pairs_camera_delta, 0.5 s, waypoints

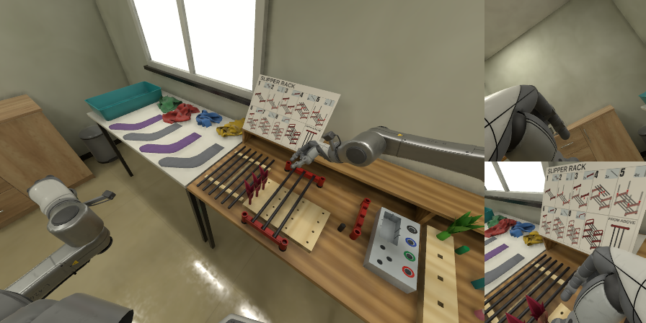R 191 1 673, -68 51 52, 19 -56 80, 14, tips 15 29 134, 16 72 136, 7 47 80, -11 44 71. L -554 90 566, -55 17 82, 63 73 27, 14, tips 15 -29 134, 17 -72 135, 7 -47 80, -11 -44 71. Base. Camera 715, 0 -73 -69

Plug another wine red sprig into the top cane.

R: position x=-56 y=+79 z=+138 rotation rx=+6.6 ry=+4.4 rz=-8.8 grip=+1 thumb thumb_x=+0 thumb_y=+0 thumb_z=+0 index index_x=+0 index_y=-1 index_z=+0 middle middle_x=+0 middle_y=+0 middle_z=-1 ring ring_x=+0 ring_y=+0 ring_z=-1 | L: position x=+0 y=+0 z=+0 rotation rx=+0.0 ry=+0.0 rz=+0.1 grip=-1 thumb thumb_x=+0 thumb_y=+0 thumb_z=+0 index index_x=+0 index_y=+0 index_z=+0 middle middle_x=+0 middle_y=+0 middle_z=+0 ring ring_x=+0 ring_y=+1 ring_z=+0
